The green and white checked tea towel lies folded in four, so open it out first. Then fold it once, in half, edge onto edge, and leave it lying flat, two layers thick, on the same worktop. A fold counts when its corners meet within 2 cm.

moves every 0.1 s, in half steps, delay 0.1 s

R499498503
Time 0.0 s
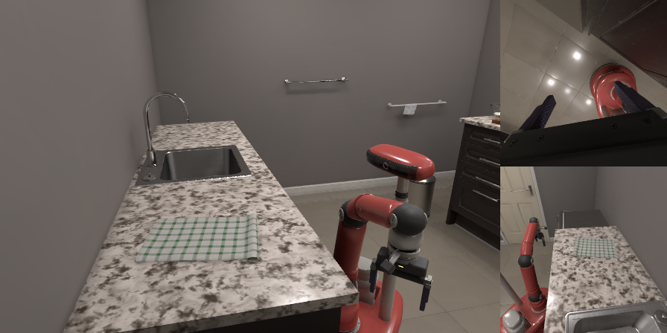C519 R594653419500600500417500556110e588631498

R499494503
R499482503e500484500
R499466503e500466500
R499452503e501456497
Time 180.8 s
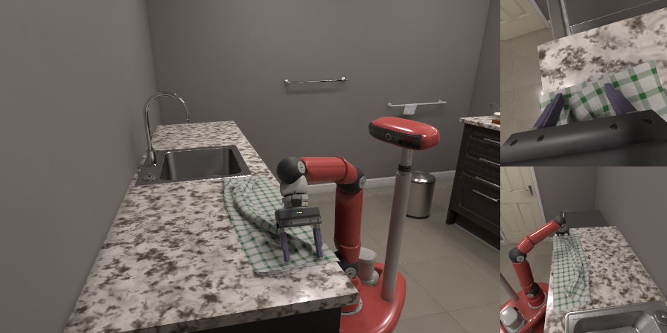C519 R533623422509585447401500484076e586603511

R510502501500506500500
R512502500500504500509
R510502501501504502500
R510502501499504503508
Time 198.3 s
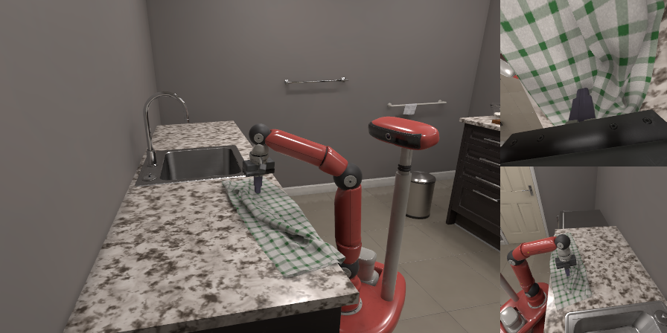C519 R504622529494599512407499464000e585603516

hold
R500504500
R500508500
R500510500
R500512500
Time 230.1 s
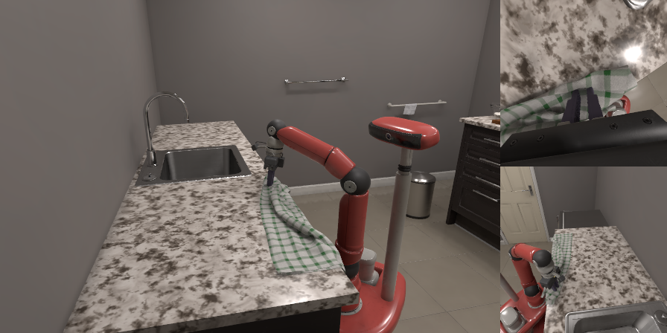C519 R517624552488599503526500596014e589604506

R476504499500492500500
R452504495500484500500
R437506495500480500500
R437504495500478500500
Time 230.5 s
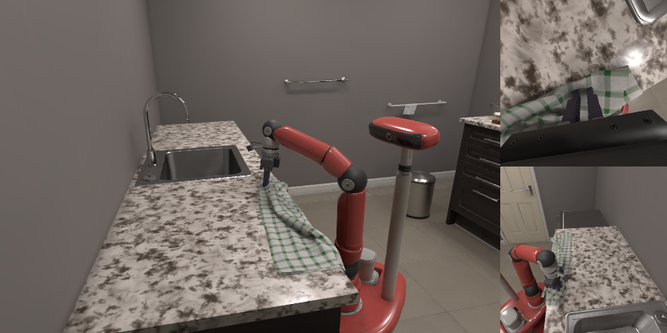C519 R510624551488599502518500598014e585603511

R437504495500478500500
R439506494500480500500
R459506495500488500500
hold
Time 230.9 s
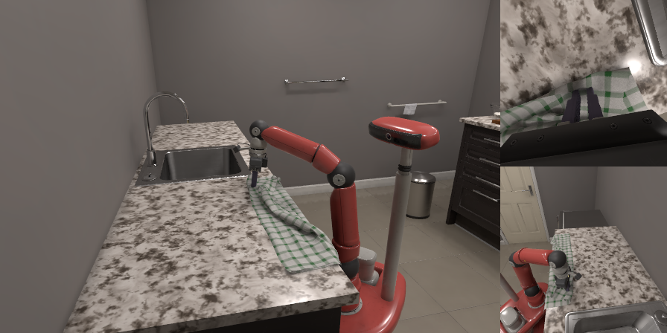C519 R499625550488599501505500600014e580603519

hold
hold
hold
hold
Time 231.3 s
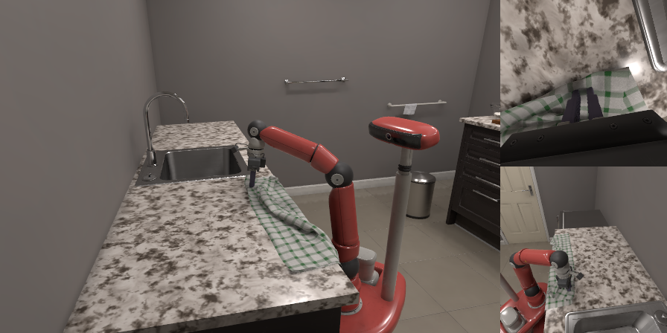C519 R499624550488599501504500600014e579604521

hold
hold
hold
hold
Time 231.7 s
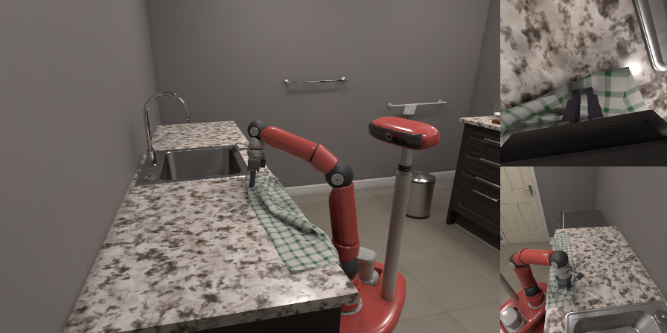C519 R499624550488599501504500600014e579604521

hold
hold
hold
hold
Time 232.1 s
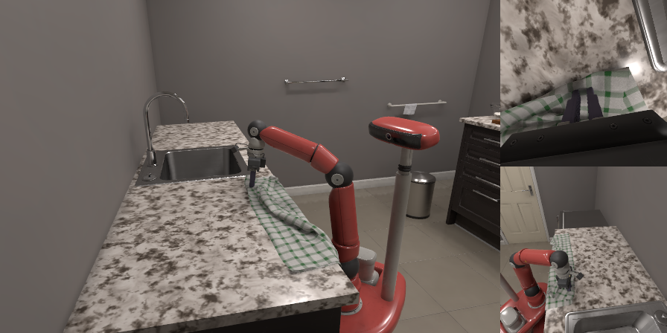C519 R499624550488599501504500600014e579604521

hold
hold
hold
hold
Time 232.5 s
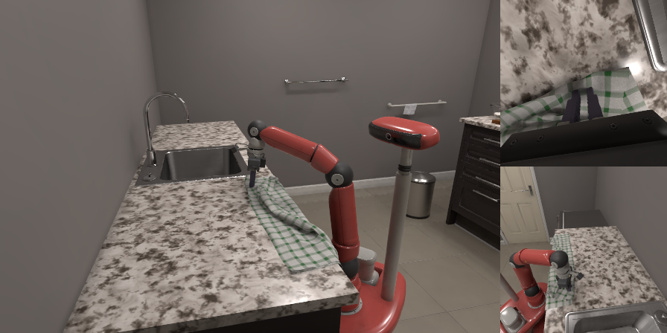C519 R499624550488599501504500600014e579604521

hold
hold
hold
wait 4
R499470491498482508509
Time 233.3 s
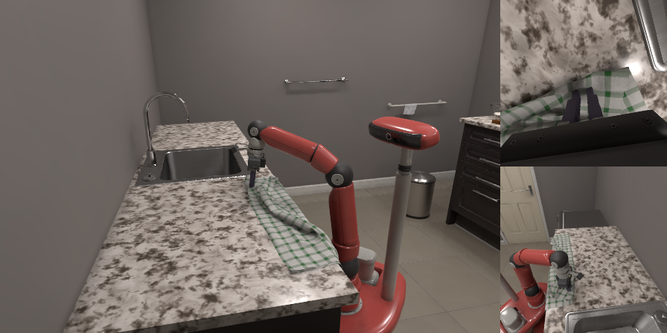C519 R499624550488599501504500600014e579604521

R501438480499462517518
R516432459504448517500
R527450438506442510524
R529468427508438505500
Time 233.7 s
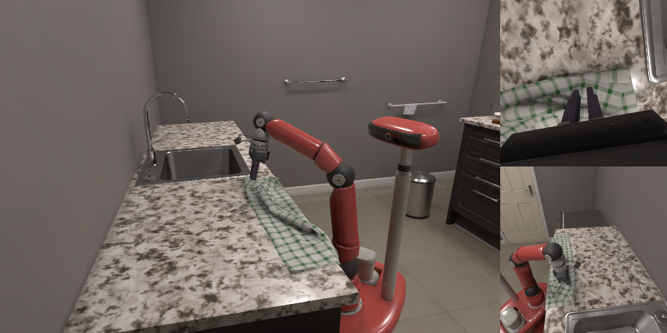C519 R501614544479598497476498597021e580603519

R527482428510438501514
R526492429513438499500
R527496431515438497504e521502463
R525498432515438497500e521502465
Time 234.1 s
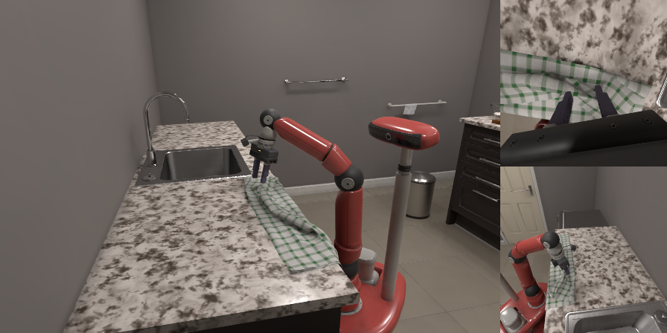C519 R507610527481598496432489572046e586603510

R525500432516438495504e521502470
R525500432516438495500
R525500432515438497505
R523500433515438497500
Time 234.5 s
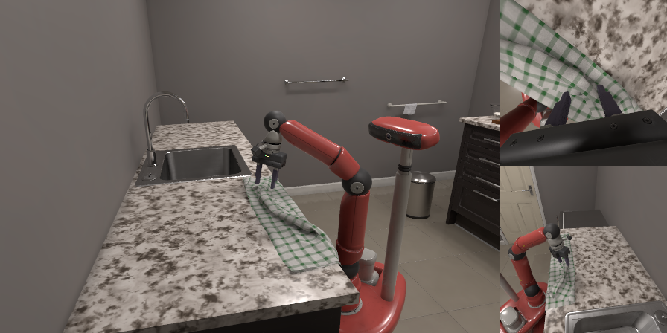C519 R512610515484599499409486539055e590604505

R523500433514438496503
R523502433514438496500
R525504432514438496500e521504484
R524508434515438497500
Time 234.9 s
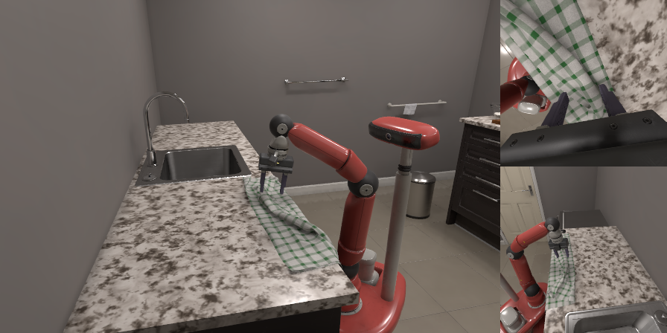C519 R518611498486599504402487487058e596604502

R521514444512444497500
R514510467508464497500
R503504491502488499503
R499500503500500500500
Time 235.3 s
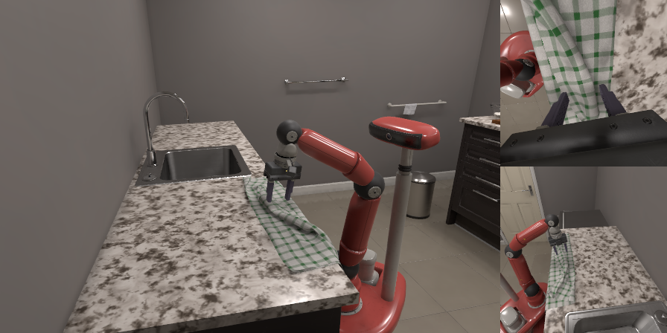C519 R521613490486599507409490461060e599605501

hold
R499500503500500500500
hold
R498500501
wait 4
R498500504
hold
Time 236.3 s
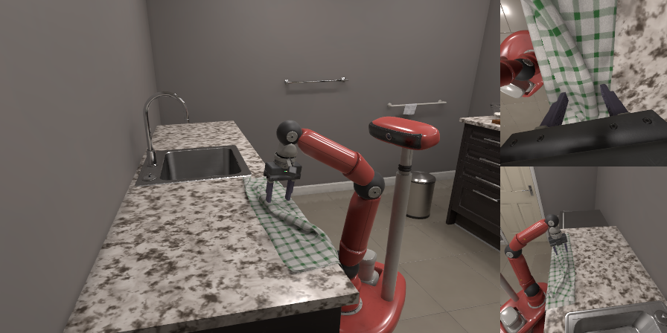C519 R521613490486599507409490461061e599605501

hold
R499498503
hold
R499500503
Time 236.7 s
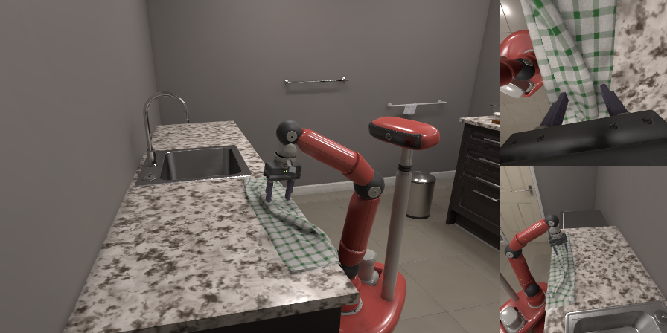C519 R521613490486599507409490461061e599605501

R494500523498504501496
R481498560499514503500
R470496591499520506497e485498507
R467498600499522506500e479498509
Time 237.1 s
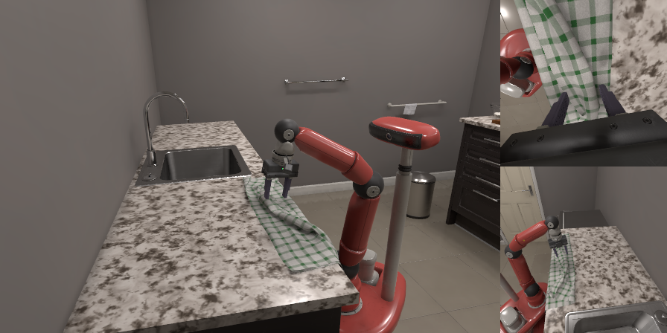C519 R517612501484598507406487468054e597605502

R467498597499524506496e478496514
R469496596500524504500e474494522
R476498577499518503500e477496520
R489498538
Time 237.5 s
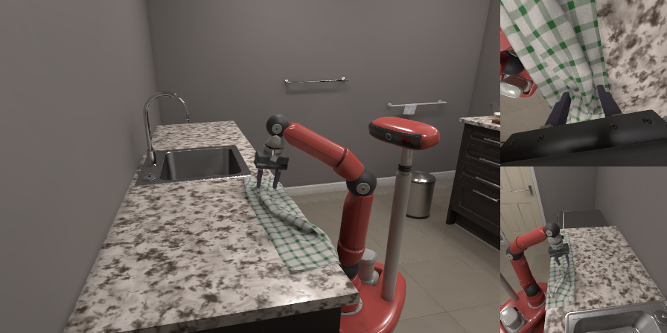C519 R511612520483598509403484484050e592604506

R497498509
hold
hold
hold
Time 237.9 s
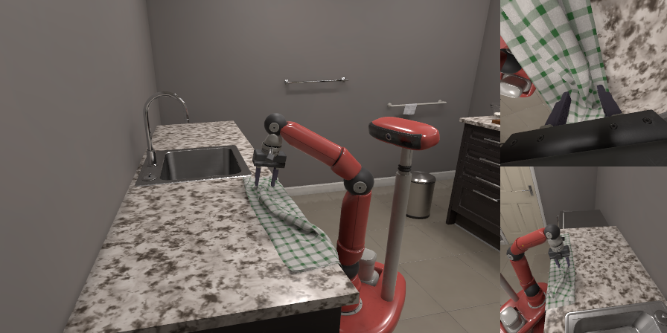C519 R511612521483598509402484484050e592604506

hold
R502500499
hold
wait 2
R494522509497498492497
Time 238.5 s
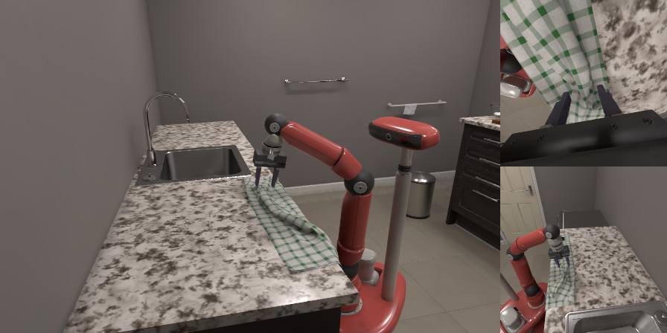C519 R511612520483598509403484484050e592604506

R490542518497498485500
R490548518497498488500
R495540508498498494500
R499524503
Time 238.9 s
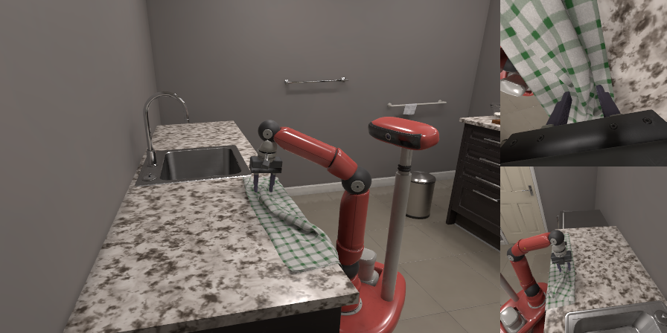C519 R509621523490599507402492483047e591604507

hold
hold
hold
R500498500500500500460
R500496500500500500460
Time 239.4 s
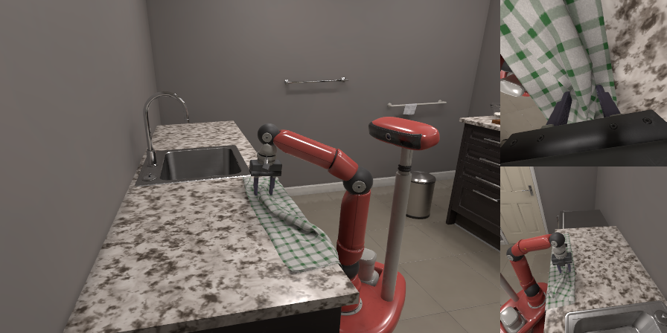C519 R509622523490599507402492483040e591604507

R500496500500500500460
hold
R500498500
R501496502
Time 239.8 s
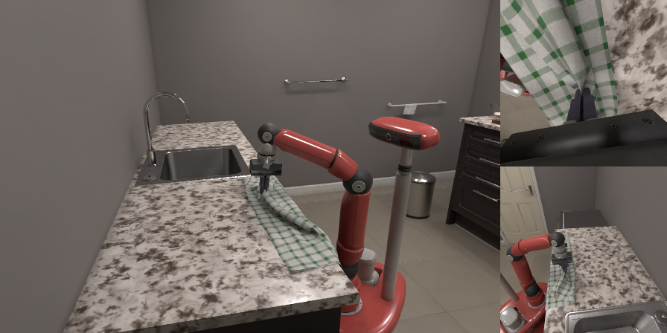C519 R509621523490599508402492483002e591604507

R511492502500500496500
R524488504501500490500
R531490504
R534494504500500496500
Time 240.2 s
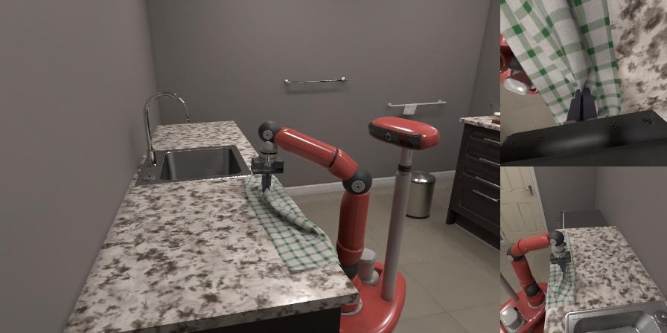C519 R513619524494600508402496483002e592604507

R534498504
R531500504
R519500504502500499500
hold
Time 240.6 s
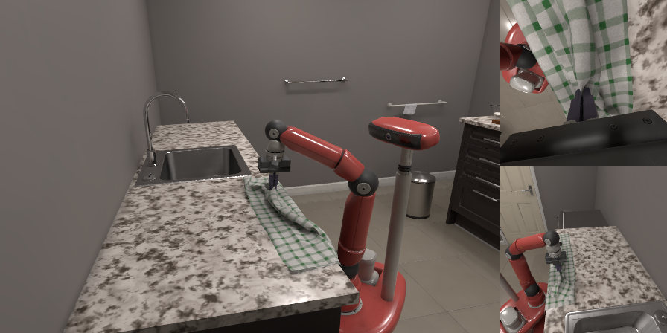C519 R519619524495600508402496483002e595604504

hold
hold
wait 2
R517494504498502497500e502500489
R533488507497502495500
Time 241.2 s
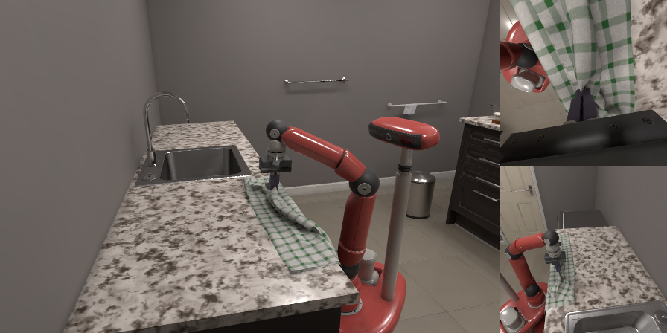C519 R520619525496600508402497483002e596604503

R540490507497502495500
R540496507
R541500509
R539502508
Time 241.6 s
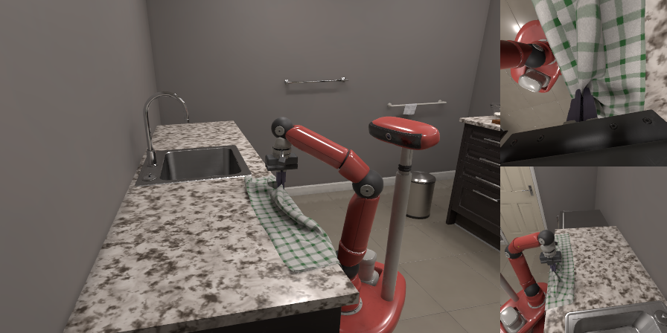C519 R527617526498600506401499484002e599605501

R523502506
hold
hold
hold
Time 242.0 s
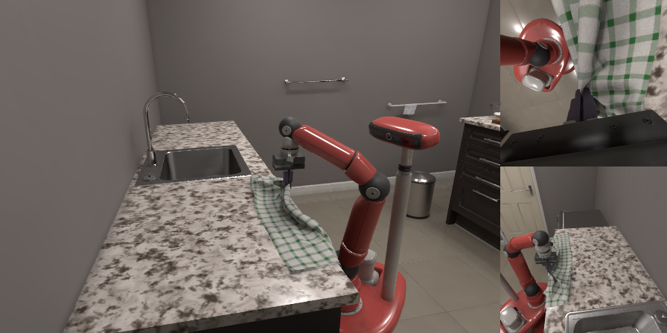C519 R533618527498600506401499484002e602606498

hold
hold
hold
R498500501
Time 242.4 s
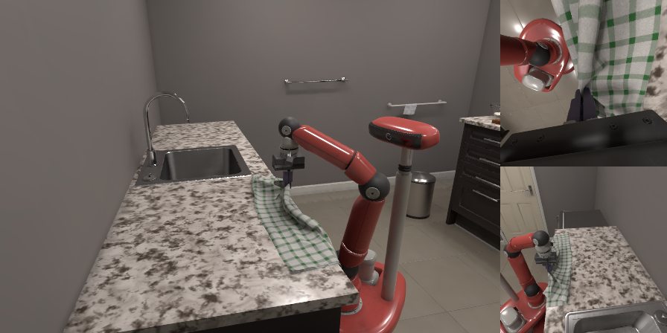C519 R533618527498600506401499484002e602606498

hold
hold
R498500501
hold
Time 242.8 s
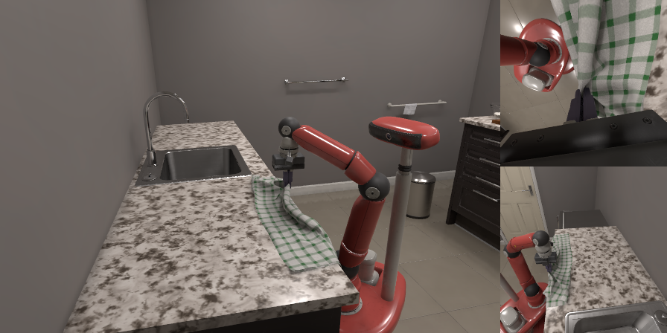C519 R532618527498600506401499484002e602606498

hold
hold
hold
hold
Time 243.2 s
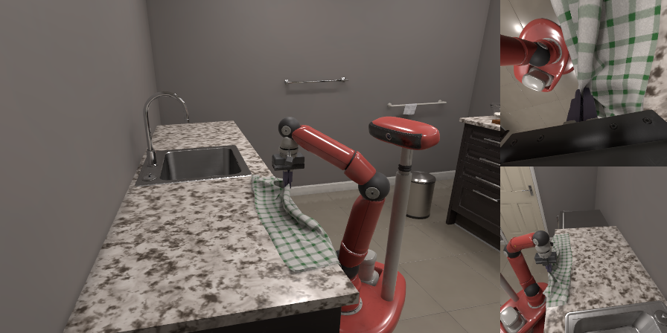C519 R532618527498600506401499484002e602606498

R504512502
R509522503
R517522504
R520514506
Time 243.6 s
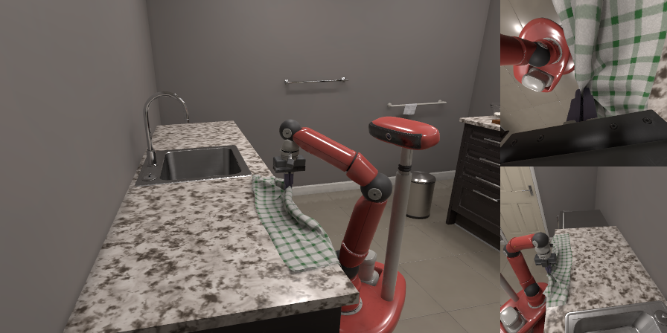C519 R534621528498600506401499484002e605607497

R515506505
hold
R498500501
hold
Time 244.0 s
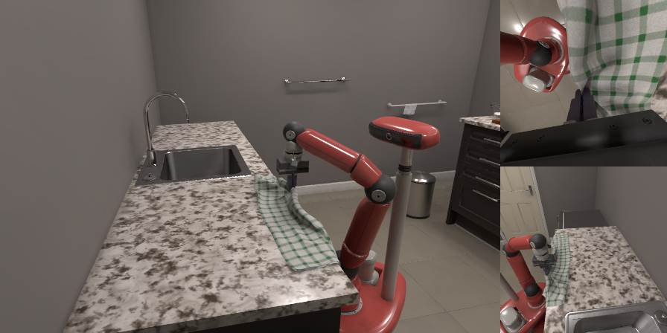C519 R536622528498600506401499484002e607607496

hold
hold
hold
R507500503500502500524
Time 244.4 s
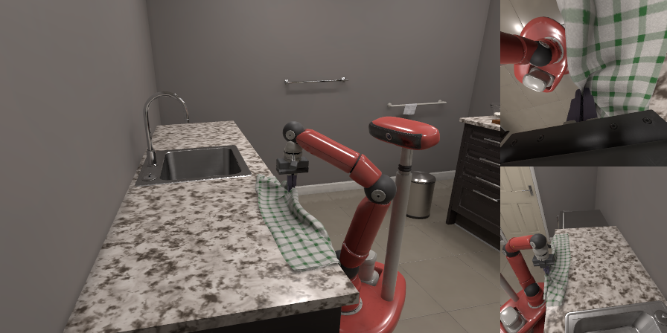C519 R536622528498600506401499484002e607607496

R514500503e504504488
R515500505
R511496502
R507478503499500510500
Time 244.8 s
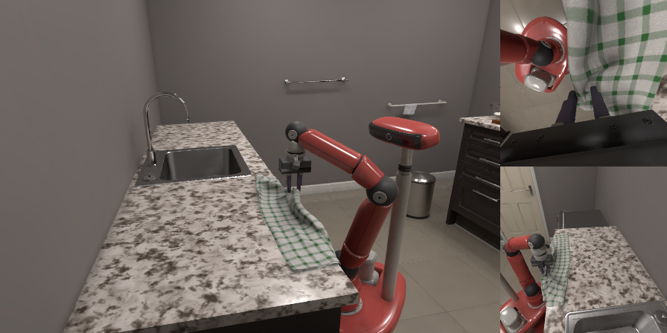C519 R539622528498600506401499485026e607608494

R503458501497500521500
R498450494498500523500
R492454484498500516504e496500498
R487462475498500508500
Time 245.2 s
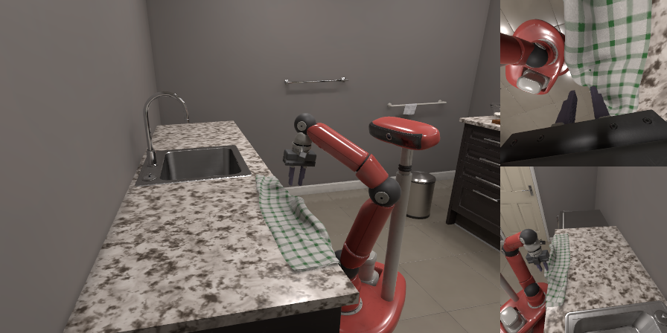C519 R540614528486599505402487485026e610608494

R482470471
R481478474e498492534
R489488486e504494536
hold
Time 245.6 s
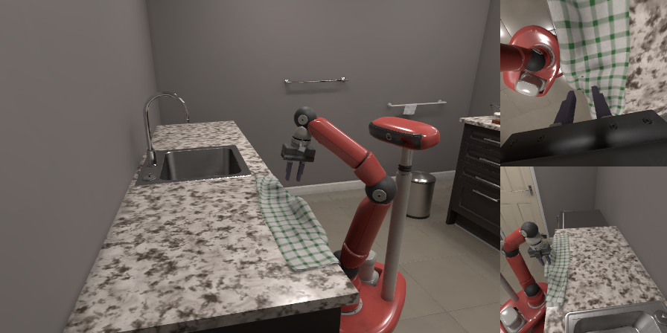C519 R536608522483599505402484485030e608607496

hold
hold
hold
hold
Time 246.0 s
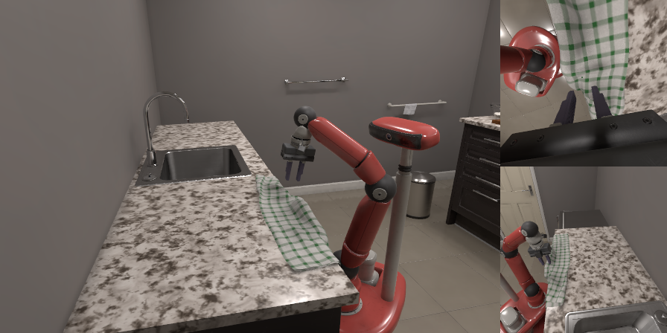C519 R536607522483599505402484485030e608607499

hold
hold
hold
hold
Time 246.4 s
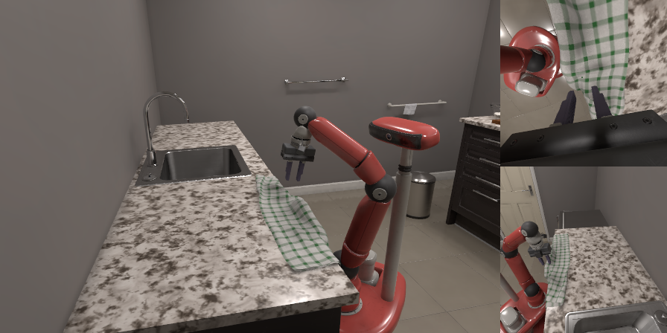C519 R537607522483599504402484485030e608607499

R473500539498510501506
R445500578499520503513
R431502599498524504500
R433504595499524506507
R435508592499526506500
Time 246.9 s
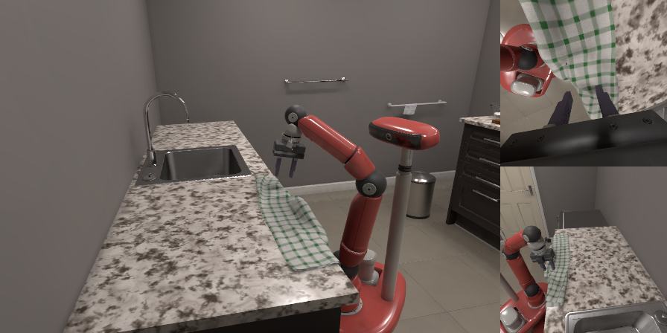C519 R526608537482598505402482499050e597604507

R435516592498526504506
R435522592498526504500
R440522584499524506500
R461514551500516504500
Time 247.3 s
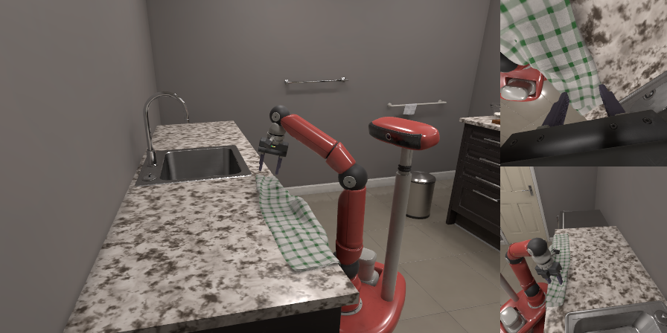C519 R512611556480598507404480517056e585603517

R486504519
R500498500
hold
hold
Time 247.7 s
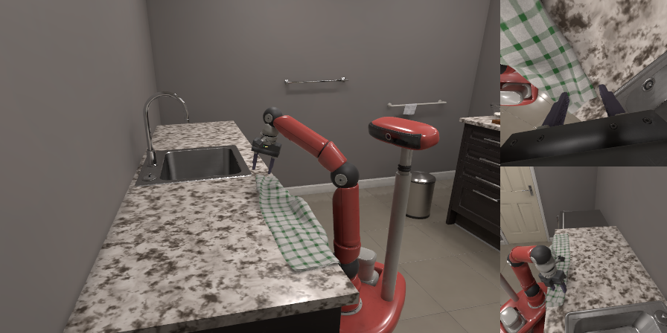C519 R509612561479597508405478522056e583603519

hold
R501500497
hold
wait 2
R506516494495504489471
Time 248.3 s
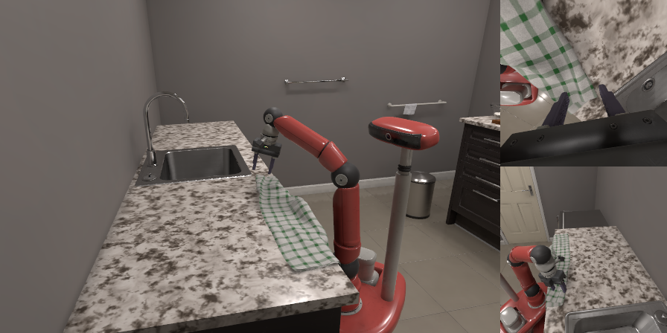C519 R509612560479597509405478522056e584603518

R511534488489508479460
R509548487488510477460
R508546490491508482468
R506528494495504489500
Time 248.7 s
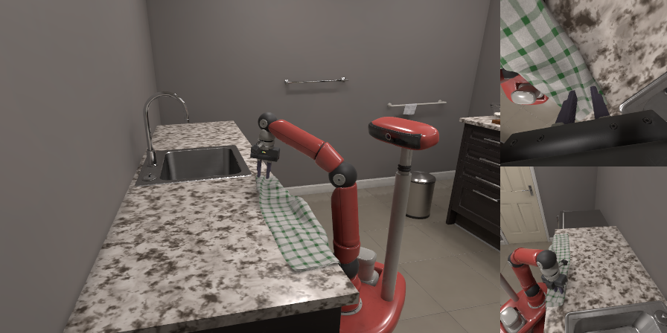C519 R511621558494600502404493529012e582603520

hold
hold
hold
hold
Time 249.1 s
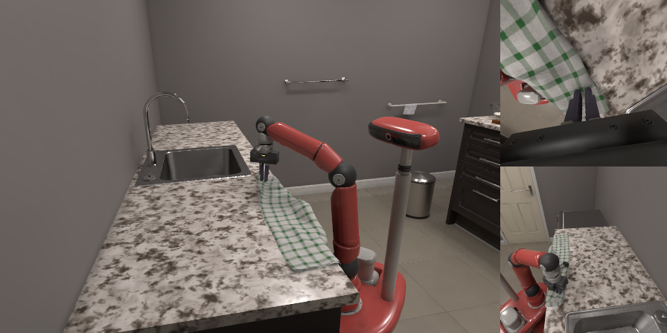C519 R511622558496600501404496529008e582603520

R500504500
R500510500
R501512497
R501512497
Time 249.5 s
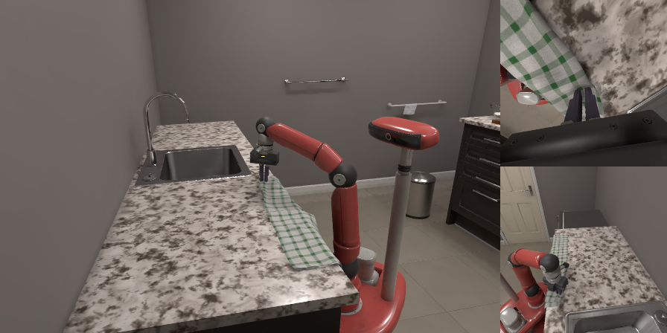C519 R511624558496600501404495529007e582603519

R500512500
R500510500
R500500500
hold
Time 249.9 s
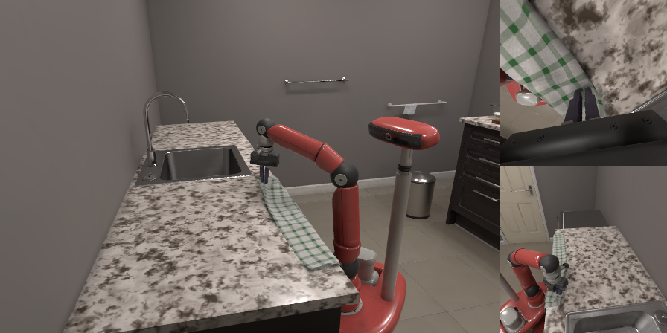C519 R511625558495600502404495529007e583603519

hold
hold
hold
hold
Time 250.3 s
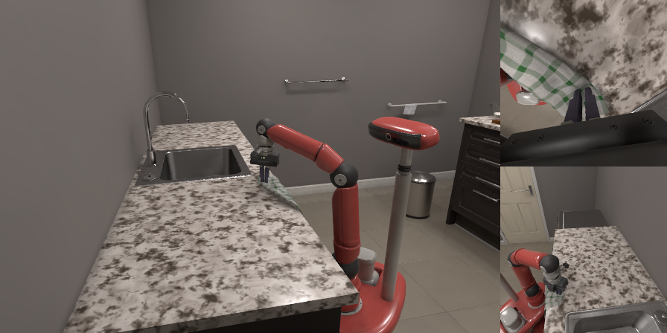C519 R511625558496600501404496529008e583603519

hold
R498502501
R496504500
R483504499500496500500
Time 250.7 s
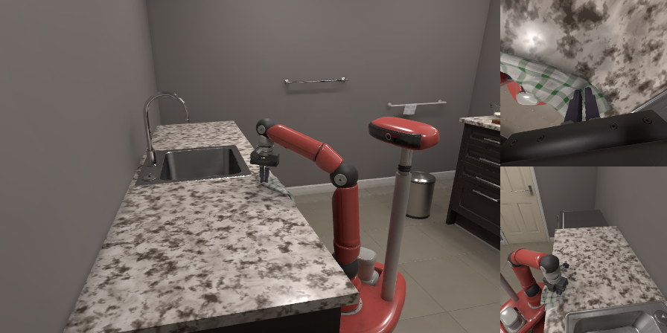C519 R511625558496600501404496529008e582603519

R467504497500492500500
R459504495500490500500
R456504495500490500500
R456504495500490500500
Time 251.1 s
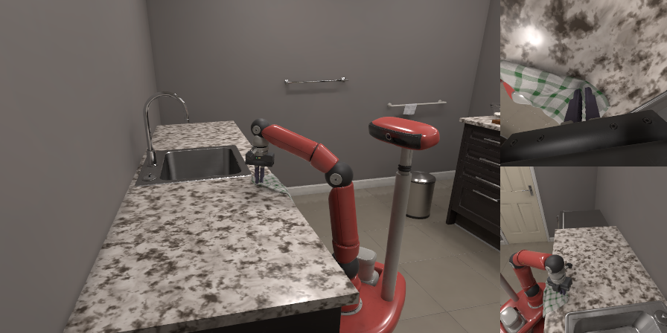C519 R505625557496600501403496524008e579604521

R459504495498492501500
R473504496499494503500
hold
hold
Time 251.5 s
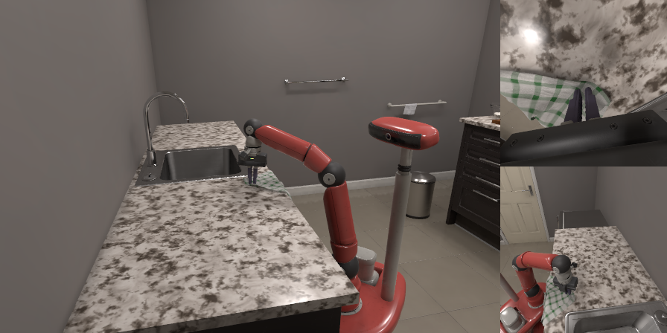C519 R499625557495600501402495519008e573605524

R497504499500500500500
hold
hold
hold
